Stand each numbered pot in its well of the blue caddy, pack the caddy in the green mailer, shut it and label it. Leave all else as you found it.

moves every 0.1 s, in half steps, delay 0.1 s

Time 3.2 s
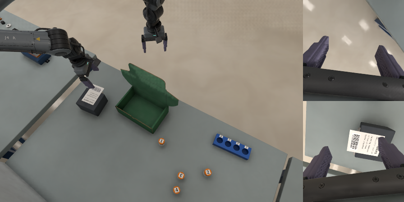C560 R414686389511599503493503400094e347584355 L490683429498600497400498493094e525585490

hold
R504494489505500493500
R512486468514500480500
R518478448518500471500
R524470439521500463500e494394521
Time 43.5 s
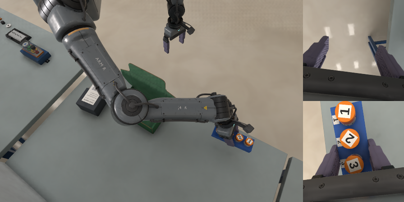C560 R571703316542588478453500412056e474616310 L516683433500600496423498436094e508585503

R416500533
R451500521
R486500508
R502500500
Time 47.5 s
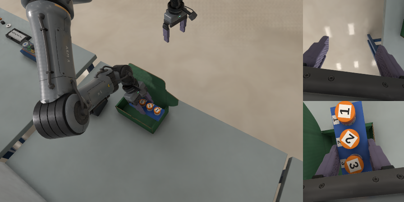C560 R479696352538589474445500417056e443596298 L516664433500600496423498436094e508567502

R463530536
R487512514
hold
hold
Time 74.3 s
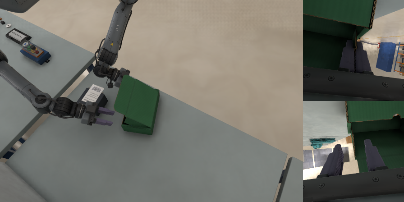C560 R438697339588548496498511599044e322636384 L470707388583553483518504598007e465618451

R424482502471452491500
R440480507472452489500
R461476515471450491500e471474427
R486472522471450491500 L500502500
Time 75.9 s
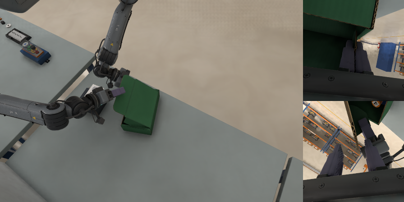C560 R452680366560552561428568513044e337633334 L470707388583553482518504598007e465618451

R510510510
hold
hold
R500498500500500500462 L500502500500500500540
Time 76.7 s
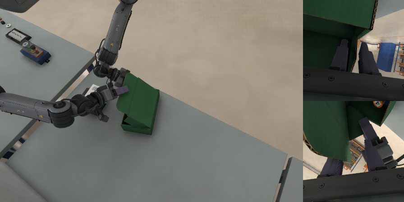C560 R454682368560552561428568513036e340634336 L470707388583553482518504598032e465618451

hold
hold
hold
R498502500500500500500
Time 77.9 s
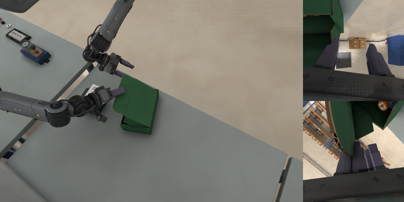C560 R453683369567546559437577512006e335634339 L459696407581557485533478592056e470619464

R500502500 L523486572544532504500
L530486544541532510500
L538488513538530515500
L546490484532530522500
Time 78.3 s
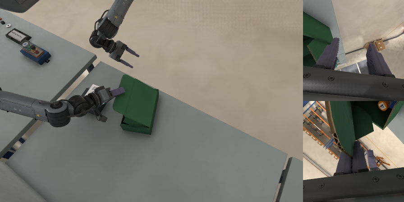C560 R453683369567546559437577512006e335634339 L465693420573566486556453568056e477614481

L547490464526528525500
L545490456520522524500
L542492451516520521500
L545490445516520521500
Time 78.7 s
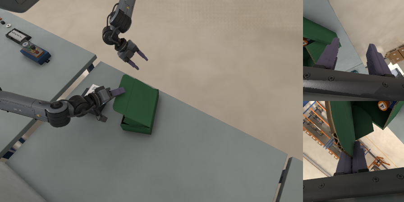C560 R453683369567545559437577512006e335634339 L475691412557581487576454546056e474616494

L552488439516522523500
L554494439516524525500
L556500429512526523500
L552510420506530521500
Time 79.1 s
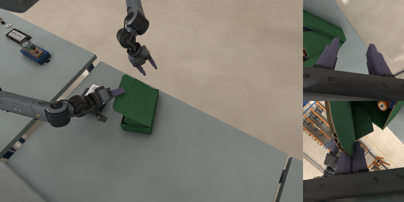C560 R453683369567546559437577512006e335634339 L486690399538592489590466526056e463627487

L551520414499532516500
R502500500500500498500 L547530411492532511500
R504498501497500485500 L542538408486534508500
R506498501495500473500 L539544410480534507500
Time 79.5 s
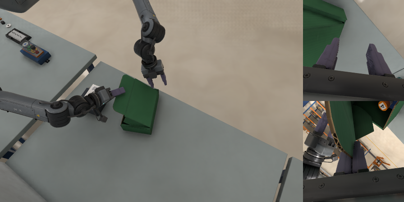C560 R453683369568544559439578512006e335635339 L496696380523595480597477503056e470621471

R504498501494500466500 L537546413481532505500
R504500499494500466500 L532550425483528503500
R504502499494500466500 L515558454488518500500
R504504499494500464500 L499562486
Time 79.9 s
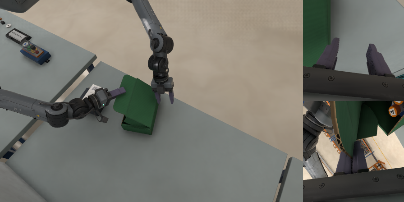C560 R454683368577530557459591507006e332635342 L503707362512593464597480483056e470615455

R504506503496498465500 L485550503
R506506501496498465500 L485528503
R508504500494500464500 L492514500498500500500
R506506499494500464500
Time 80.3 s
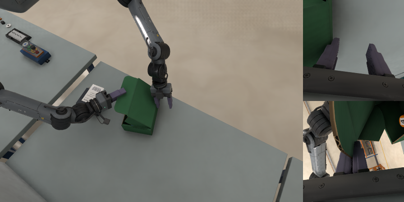C560 R455685369582512557484599502007e334636343 L501715362513592463596479482055e466617450

R506508501496500465500
R508508500496500465500
R506510501494500464500
R508510501494500466500
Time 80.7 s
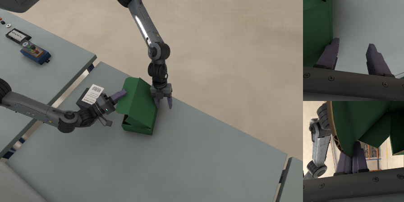C560 R456687368582493556510599498006e340637343 L501716362512592463596480481055e466617450

R508510501496498467500
R506510501496498469500
R504506501497498481500
hold
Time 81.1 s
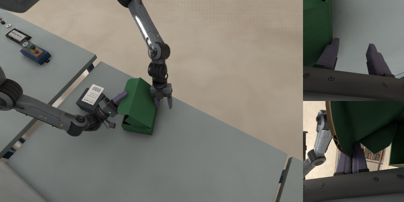C560 R457689368579476557533594493006e353638340 L501716362512592463596480481056e466617450

hold
R502500502500500500540
R504506501
R506514501
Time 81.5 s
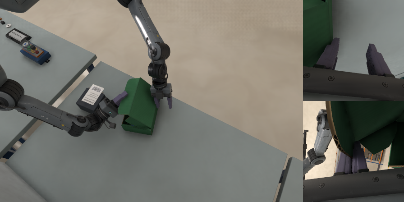C560 R457689368579476557534594493006e355638340 L501716362512592463596480481055e466617450

R508518501
R508518501
R506518499503502505500
R506518501505506507500
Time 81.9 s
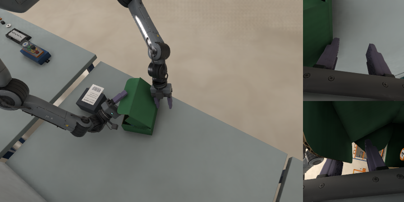C560 R459693368579476557534594493047e360638340 L501716362512592463596480481055e466617450

R506518503506514511500
R506516503508522520500
R504514503511522527500
R502514502509520530500e435514563
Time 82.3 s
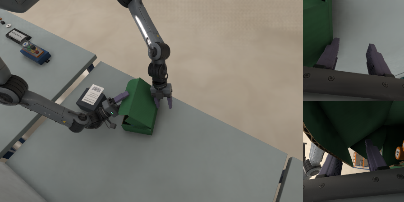C560 R460696368587482545523597496048e355640346 L501716362512592463596480481055e466617450

R502512502508518534500
R500512502508516536500
R497512504505514538500
R497512504505514538500
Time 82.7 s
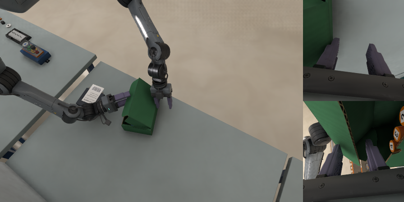C560 R460698368595501533498600500047e341642359 L501716362512592463596480481055e466617450

R495510503505514538500
R496510501505512538500
R496508501503510537500
R496508501503510537500
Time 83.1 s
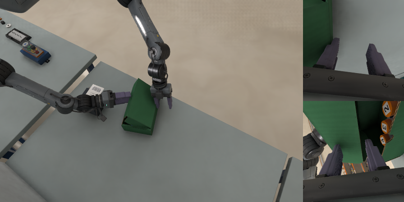C560 R458699369594526524472596505047e332641369 L501716362512592462596480481055e466617450

R496506501505508538500
R494506501505504540500
R493504503505504540500e505502505
R491506502505504538500
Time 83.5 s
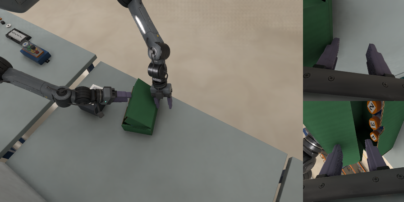C560 R457700369584550520447584510047e329640372 L501716362512592462596480481055e466617450

R489512502505502529500
R489520502504500521500
R487530504503500515500
R487536504
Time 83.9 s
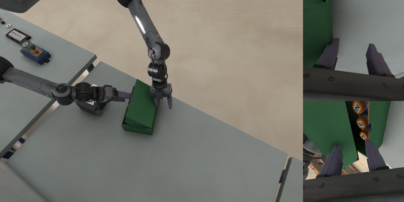C560 R454703370574564521433573513046e330640372 L501716362512592462596480481055e466617450

R489540502
R491540502e509502506
R496538501500500502500
R498536502
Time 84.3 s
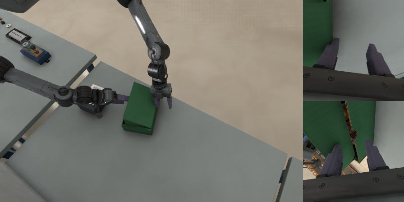C560 R451711370572566521431571514046e330640373 L500716362512592462596480481055e466617450

R502522500
hold
hold
R491498502500500502500
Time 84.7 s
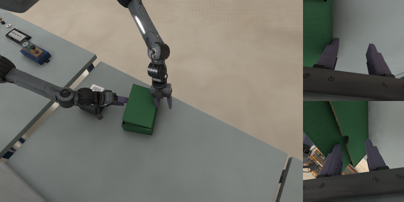C560 R450715370572566521431571514046e331641373 L500716362512592462596480481055e466617450

R477492504496502501500
R475470501489510502500
R480448498483518505500
R493438493479522506500e469482557
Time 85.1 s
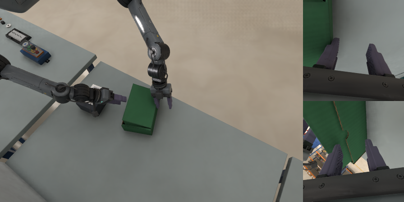C560 R446710370572568513431571513046e326639376 L500716362512592462596480481056e466617450

R509442485479522506500e492490553 L498502502
R531468473483518505500e523506531
R545496464487512504500e547518511
R545512468489508502500
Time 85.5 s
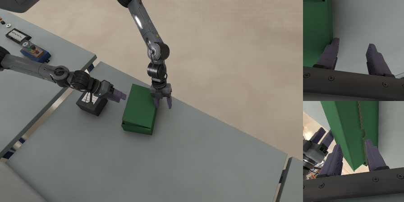C560 R450701366570572493430570513046e324637386 L500716362512592463596480482056e466617451

R529522477494508501500
R506532489
R490540498
R486544501
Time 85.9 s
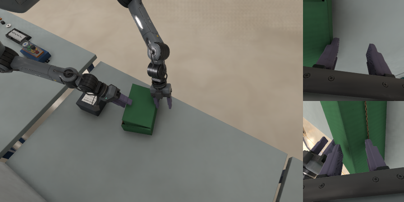C560 R455707362569572487430570514046e332640385 L500716362512592463596480482056e466618451

R489542502
R492540500500500502500
R494534501
R496528501
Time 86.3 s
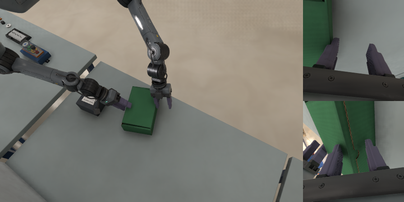C560 R453715362569572487430570514047e333640384 L500716362512592463596480482056e465618451

R498520502
R500512502
hold
hold
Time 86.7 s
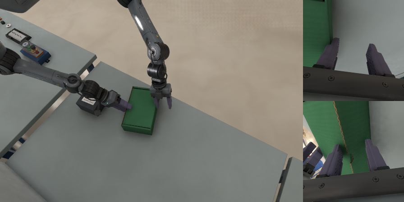C560 R452718362569571487430570513047e334641384 L500716362513592463596479482056e465618451

R483480503e480492510 L508468500500500500474
R467456500e457484512 L514436499
R465450479 L500430508497506495500
R466456455 L478442520490512490500
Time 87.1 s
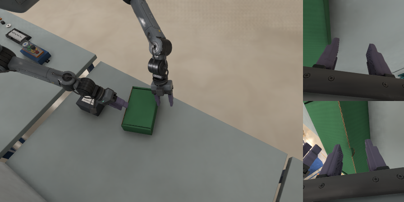C560 R448712362568572487429569514046e329639385 L502707362513592462596479481051e469616454

R462464440 L450468537483520485500
R462468434 L427492553475528479500
R462468430e468488465 L416500559472532476500e495512633
R465470435 L414498559470532474500e490502620
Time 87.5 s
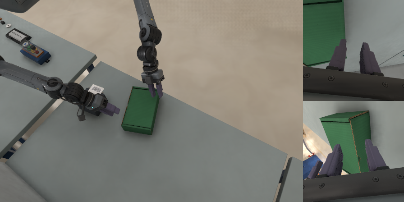C560 R440704348568572487429569514046e320636378 L490701371517583447588462470030e471620478

R481482460 L416496559470532474500e482502608
R494496487 L413498561472532474500e476500595
L415498563470532474500e472500582
L415496561470532474500e468498571
